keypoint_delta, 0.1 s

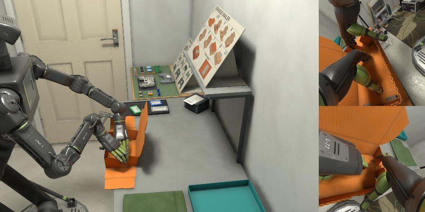R -241 1048 1252, -3 100 9, 88 6 -47, 96, tips 14 -35 107, 21 128 108, 4 127 110, -13 129 105, -30 124 85. L -227 1077 1337, 2 100 -3, -12 3 99, 96, tips 16 14 122, 21 -103 125, 4 -102 123, -12 -105 122, -28 -103 103. Base. Camera 1850, -1 52 86, 100 1 0

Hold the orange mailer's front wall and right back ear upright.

R506505501491494495482503499t502502501i498503498m502495502r500499500l500500499 L497518502497498505496504505t500496502i500499500m499499503r500500500l500500500 B500500500
